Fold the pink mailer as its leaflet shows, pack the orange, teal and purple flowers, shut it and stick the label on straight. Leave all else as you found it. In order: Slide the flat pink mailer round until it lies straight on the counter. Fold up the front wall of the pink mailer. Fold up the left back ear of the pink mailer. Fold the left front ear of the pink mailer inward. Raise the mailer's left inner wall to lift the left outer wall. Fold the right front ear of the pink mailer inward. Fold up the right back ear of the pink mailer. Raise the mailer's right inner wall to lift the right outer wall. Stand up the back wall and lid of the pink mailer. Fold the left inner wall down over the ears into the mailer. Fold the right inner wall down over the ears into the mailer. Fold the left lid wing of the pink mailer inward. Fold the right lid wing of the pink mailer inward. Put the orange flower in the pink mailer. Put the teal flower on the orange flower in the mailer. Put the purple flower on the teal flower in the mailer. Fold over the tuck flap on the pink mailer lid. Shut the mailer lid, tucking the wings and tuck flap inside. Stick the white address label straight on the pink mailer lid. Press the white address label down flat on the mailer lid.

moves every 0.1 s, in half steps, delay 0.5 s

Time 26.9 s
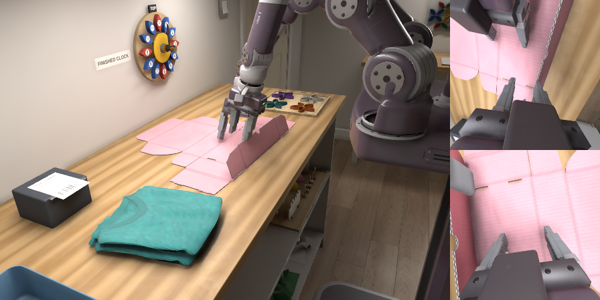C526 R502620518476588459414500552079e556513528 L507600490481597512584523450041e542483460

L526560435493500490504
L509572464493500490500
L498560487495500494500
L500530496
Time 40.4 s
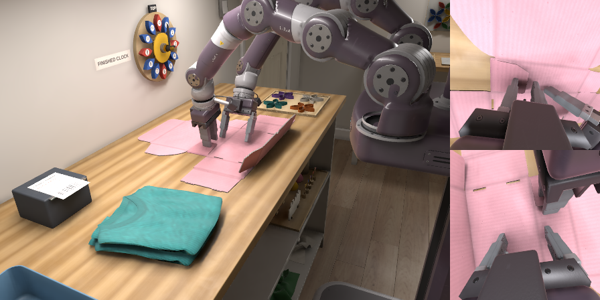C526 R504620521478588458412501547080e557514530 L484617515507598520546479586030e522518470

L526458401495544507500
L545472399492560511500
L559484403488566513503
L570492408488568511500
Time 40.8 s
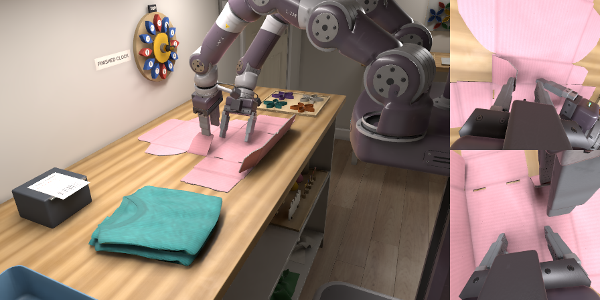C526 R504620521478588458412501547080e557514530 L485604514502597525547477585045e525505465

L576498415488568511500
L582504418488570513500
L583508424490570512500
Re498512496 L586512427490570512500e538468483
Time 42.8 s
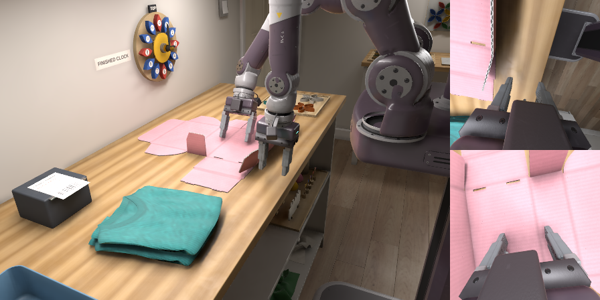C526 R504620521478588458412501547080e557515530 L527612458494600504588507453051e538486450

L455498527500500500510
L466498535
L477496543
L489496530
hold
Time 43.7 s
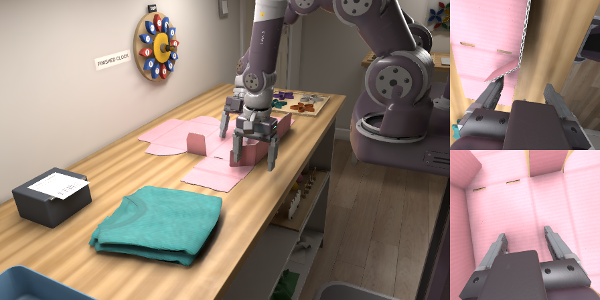C526 R504620521478588458412501547080e557515530 L514612467494600503588506453086e535489453

L504500516
L506500544
L514500558500500500492
L524500560
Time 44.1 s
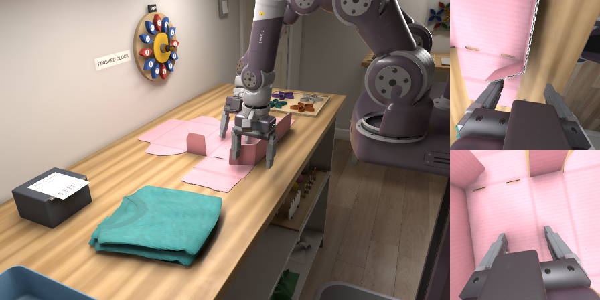C526 R504620521478588458412501547080e557515530 L514611468494600504588507454086e535489454

L527500554500500500480
L527500545
L523500536502500499474
L514500524
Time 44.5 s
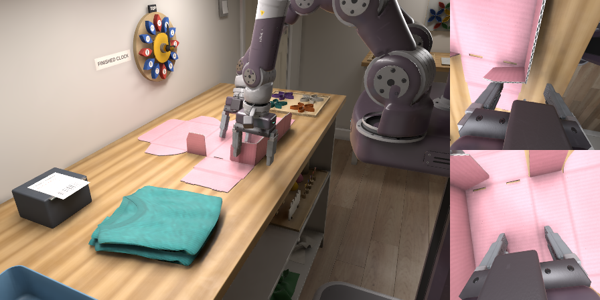C526 R504620521478588458412501547080e557515530 L515611474493600503588507454082e537489456

L505500515502502499477
L497500508
R501520493 L496500504
hold
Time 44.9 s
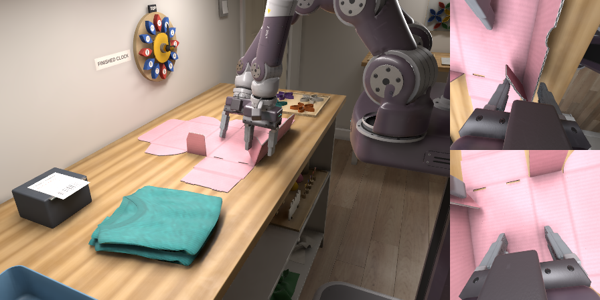C526 R504620521478588458412501547080e557515530 L520611485493600502589507454044e542490463

L498494501500500500510
L502484499
L504460498500502500505
L500434496
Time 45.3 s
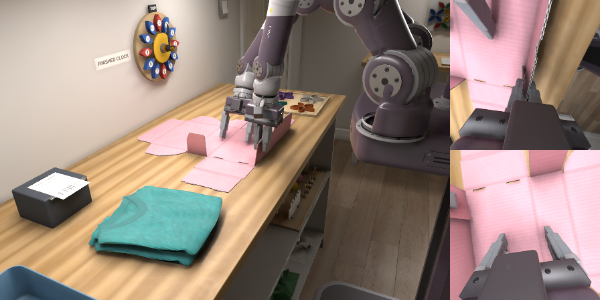C526 R504620521478588458412501547080e557515530 L521611488493600503588507454014e543490465

L483428493502498499510
L456444493501492497500
L438464484500474496510
L435484468500450496500
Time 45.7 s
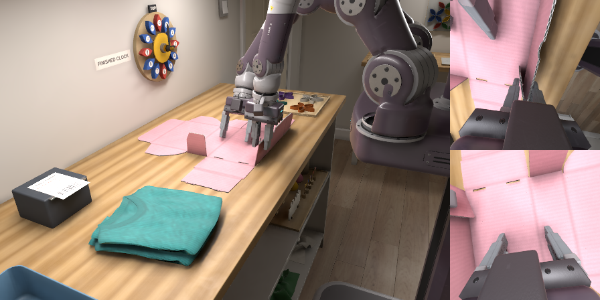C526 R504620521478588458412501547080e557514530 L522609488493600503589507454030e544489465

L434496457502436495510
L433504451501430493500
L437512451501432493510
L440520452501430493500
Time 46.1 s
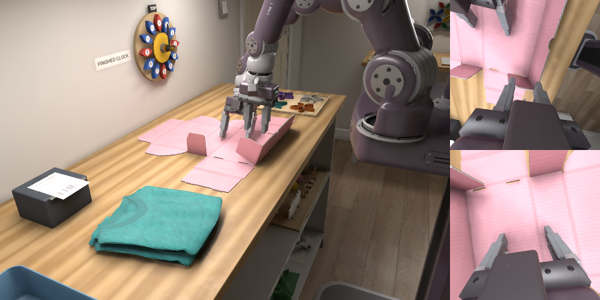C526 R504620521478588458412500547080e557515530 L516595487494600503591507458050e547481457

L443530455502430495510
L444538456502430495500
L454546458502432495510
L464554460501430493500
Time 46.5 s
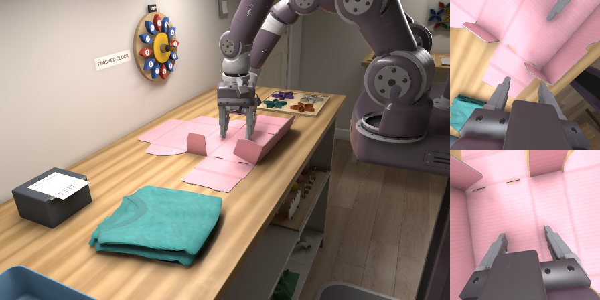C526 R504620521478588458412500547080e557514530 L502595478498600503600502504070e540483452

L478558469501432493504
L489554483500440496500
L496546493501458497500
L501540497500480500500
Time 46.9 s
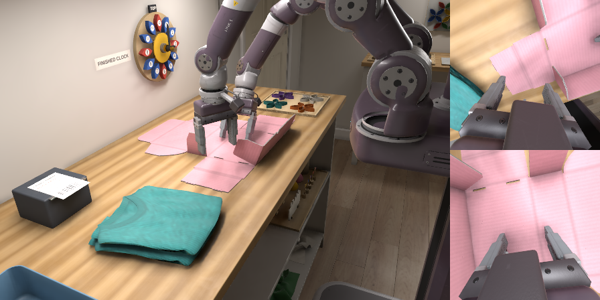C526 R504620521478588458412501547080e557514530 L490601468502600505585496553090e529489447

L502532499
L500524500
L500514500
hold
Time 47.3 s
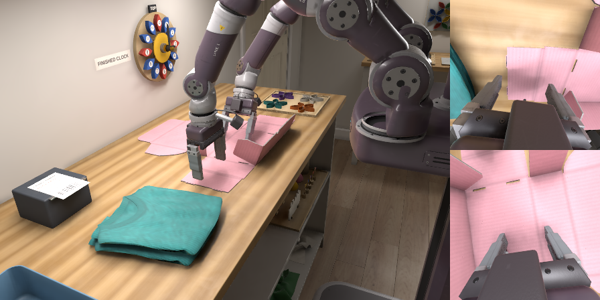C526 R504620521478588458412501547080e558514530 L485613463505600507551492586094e520498445

hold
L504500503502500499500
L504498504
L505498506
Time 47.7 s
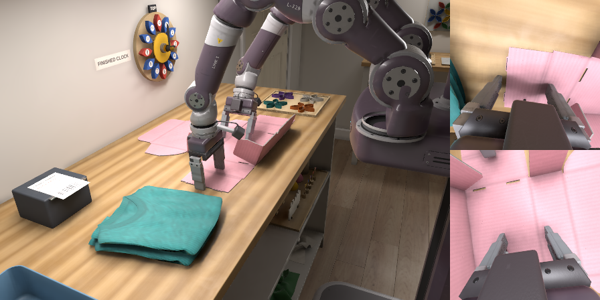C526 R504620521478588458412501547080e557514530 L485619462504600507546492588094e517503446

L505500509
L505500509
L505500509
L504500507
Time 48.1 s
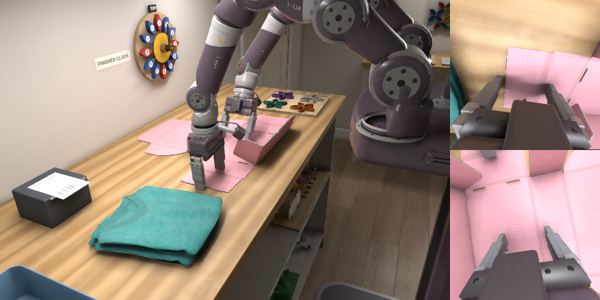C526 R504620521478588458412501547080e557515530 L486620463503600507546492588094e517503446

L505500509
L505498509
L505496509
L505494506
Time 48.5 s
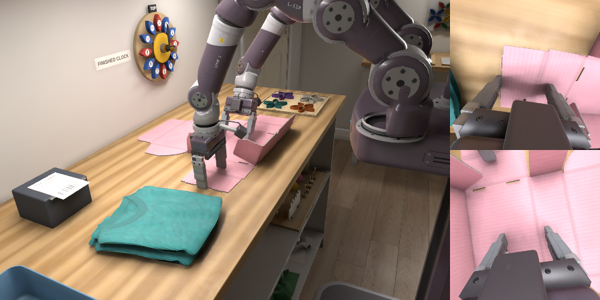C526 R504620521478588458412501547080e557515530 L487619464504600507546492588094e518503447

L506492508
L505488509
L505484509
L505482511
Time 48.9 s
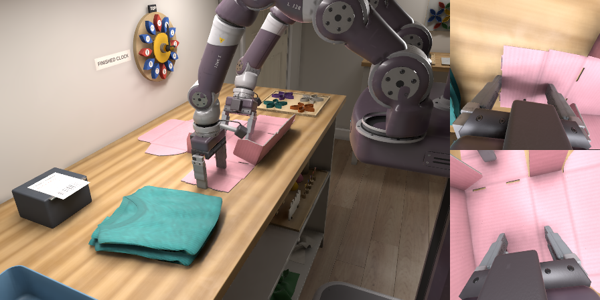C526 R504620521479588459412501547080e557514530 L487619464503600507546493589094e518503447

L506478512
L508474516
L510474520
L514474522
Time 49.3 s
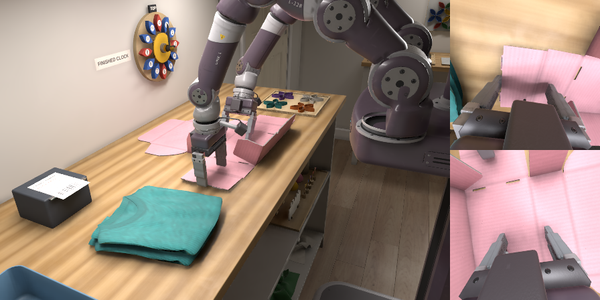C526 R504620521479588459412501547080e557514530 L487617464503600506546493589094e519502447

L514474524
L516478528
L514482529
L511492521
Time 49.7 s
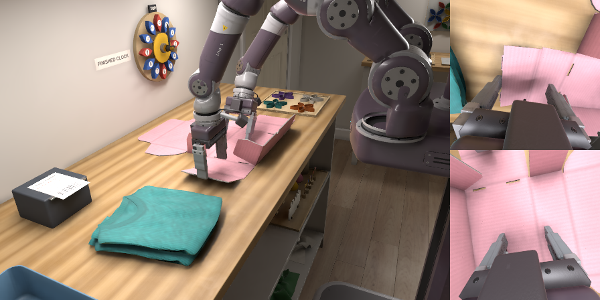C526 R504620521479588459412501547080e557514530 L487612466503600506546493589094e521498447

L506500512
hold
hold
hold
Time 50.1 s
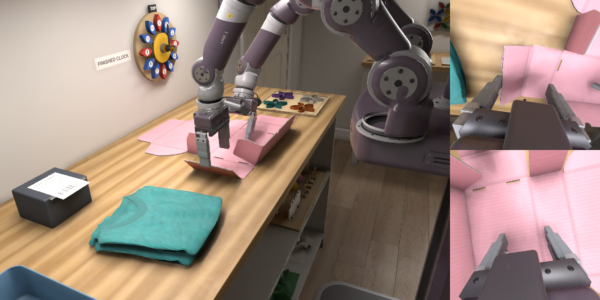C526 R504620521479588458412500547080e557515530 L489606470503600506546494589094e525494448

L486512473514500497500
L473522446528502497496
L474542448533502494500
L486554469533502490500
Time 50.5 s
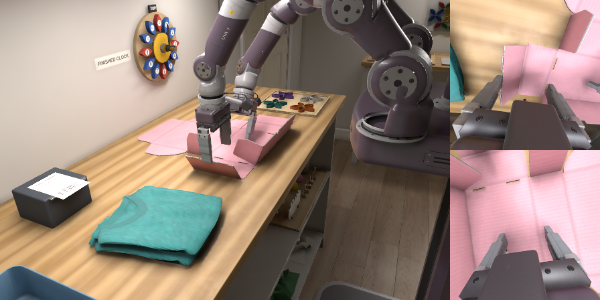C526 R504620521478588458412500547080e557515530 L490605471503600506546493589094e526493449

L502540499527502491500
L512508523519502497495
L515470526515502504500
L516442523514502506494
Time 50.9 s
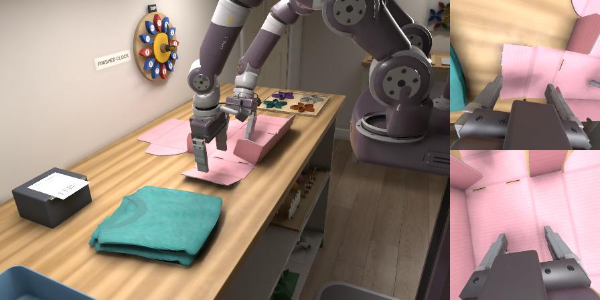C526 R504620521478588458412501547080e557515530 L487608464504598518546482587090e523494443

L522430534513500509500
L528428551513500509490
L536438567509502509500
L540454574507502510490
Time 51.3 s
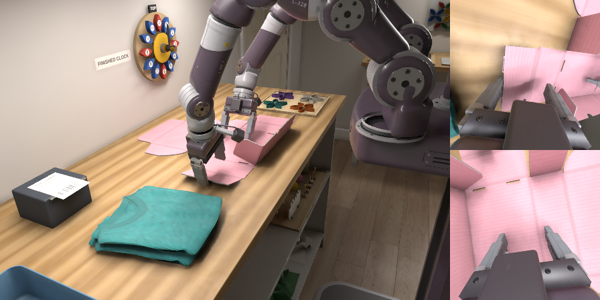C526 R504620521479588458412501547080e558514530 L487614464509593535546465581086e516502436

L543470581506500508500
Re498512496 L543484586505500506489e533484544
L542496584501500506500e527494549
Re498512496 L538506575496500504495e523500549
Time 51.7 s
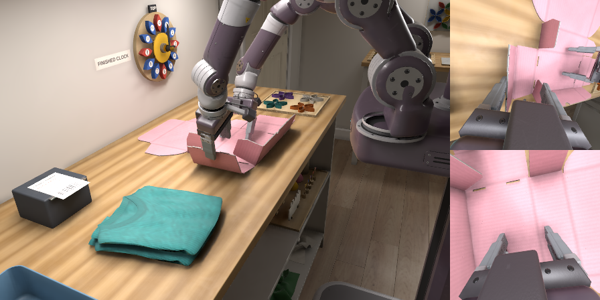C526 R504620521478588458412501547080e557515530 L492599473502590544549461578070e526491437

L532508562495498503500
L521498546494498501497
L508466525495498498500
R501518493 L501434511491498496508
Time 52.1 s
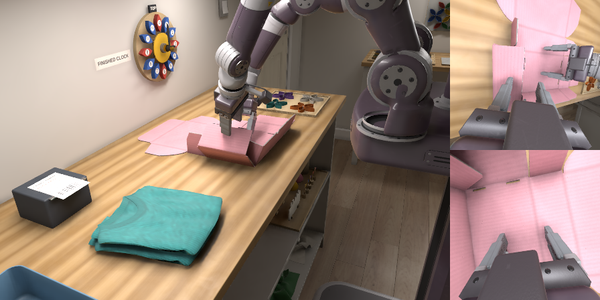C526 R504620521478588458412501547080e557515530 L502593491496589546552462577050e536485444

R501514493 L503420510482498496500
R501508493 L506422517472496498500
R501496493 L504448516471508504503
R501476493 L504506507479538508500
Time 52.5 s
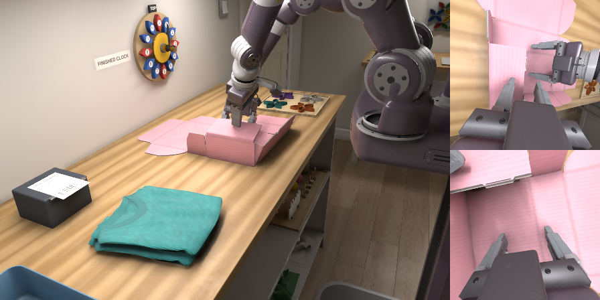C526 R504620521478588458412501547080e558515530 L508593503493591542552468579042e541484454

R515452504504500500496 L505552502488562508504
R545432522512500496500 L505568497492572506500
R572424535515502495496 L505568497493574508504
R587430539517500494500 L504566498493572508500
